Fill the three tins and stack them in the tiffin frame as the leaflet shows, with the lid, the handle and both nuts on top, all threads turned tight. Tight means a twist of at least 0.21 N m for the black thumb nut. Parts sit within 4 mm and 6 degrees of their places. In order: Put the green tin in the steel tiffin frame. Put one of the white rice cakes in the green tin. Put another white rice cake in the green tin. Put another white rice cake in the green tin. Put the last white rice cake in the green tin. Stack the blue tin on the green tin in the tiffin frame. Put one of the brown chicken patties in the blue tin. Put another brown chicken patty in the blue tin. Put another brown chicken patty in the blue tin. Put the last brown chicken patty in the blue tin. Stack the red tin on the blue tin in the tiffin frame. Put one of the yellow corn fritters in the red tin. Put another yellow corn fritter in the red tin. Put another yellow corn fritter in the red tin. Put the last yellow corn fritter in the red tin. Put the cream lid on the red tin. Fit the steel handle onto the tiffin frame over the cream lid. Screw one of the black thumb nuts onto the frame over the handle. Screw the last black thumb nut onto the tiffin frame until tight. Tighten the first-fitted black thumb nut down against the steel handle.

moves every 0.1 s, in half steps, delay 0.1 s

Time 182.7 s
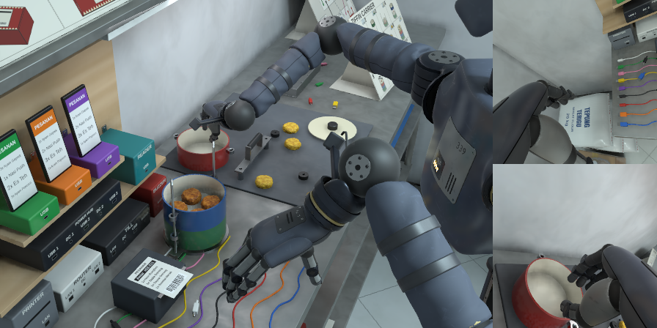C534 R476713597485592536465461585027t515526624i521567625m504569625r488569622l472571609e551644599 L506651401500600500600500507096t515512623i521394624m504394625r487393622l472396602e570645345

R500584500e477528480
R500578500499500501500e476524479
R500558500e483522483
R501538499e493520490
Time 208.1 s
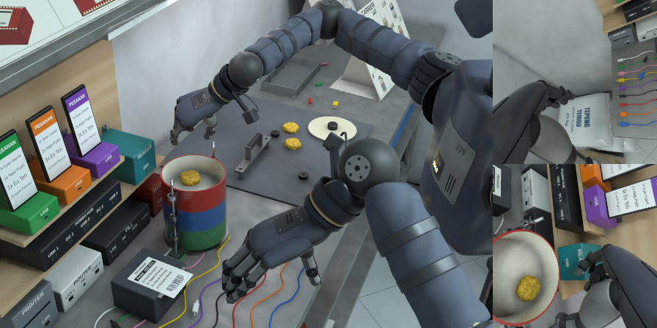C534 R471677543487592536407501462039t515509624i515584625m506543574r490540566l478539559e551629598 L506651400500600500600500507096t515512623i521394624m504394625r487393622l472396602e569646345

R573440526483474489500
R576454526482472487500
R576472526482472484500
R578486524483472483500
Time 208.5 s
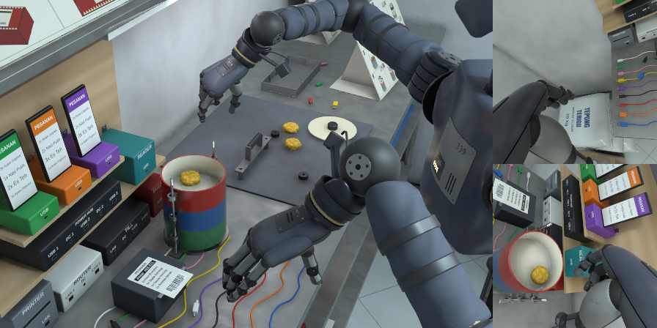C534 R487667548489597521417503444039t515509624i515584625m506543574r490540566l478539559e568631607 L507651401500600500600500507096t515512623i521394624m504394625r487393622l472396602e569646345

R578502524483472483500
R579518526482472482500
R578532527483472480500
R576544526484472482500
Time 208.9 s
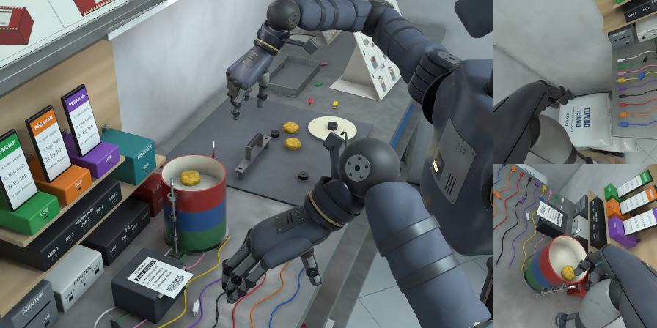C534 R505669553498600508432504427039t515509624i515584625m506543574r490540566l478539559e584636612 L506651401500600500600500507096t515512623i521394624m504394625r487393622l472396602e569646345

R575560524484472482500
R573570523486472480500
R571576523487474482500
R566580521487476482500
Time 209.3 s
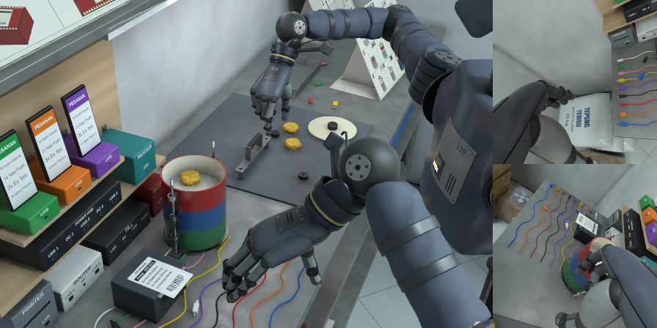C534 R521684558511599498449504414039t515509624i515584625m506543574r490540566l478539559e597640614 L506651400500600500600500507096t515512623i521394624m504394625r487393622l472396602e569646345

R562584520489476483500
R558586519490478484500
R555590519493480484500e508506500 Le501500501
R552588516493480484500e497506500
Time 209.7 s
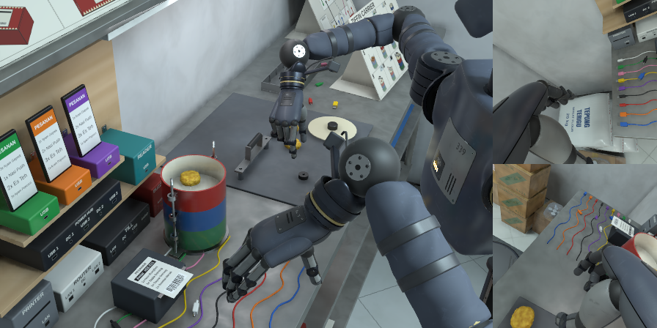C534 R535703562524597493465502406039t515509624i515584625m506543574r490540566l478539559e602641614 L506651401500600500600500507096t515512623i521394624m504394625r487393622l472396602e569646345

R544578513494482489500
R537570511494486491500
R528554509496490493500
R521540507497492494500
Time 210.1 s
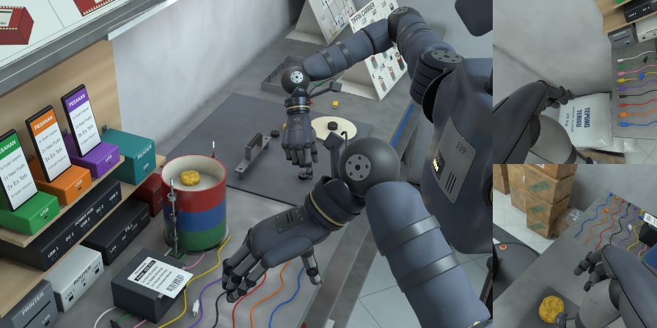C534 R544718564532594492475500403039t515509624i515584625m506543574r490540566l478539559e599641614 L506651401500600500600500507096t515512623i521394624m504394625r487393622l472396602e569646345

R511522503
hold
hold
hold
hold
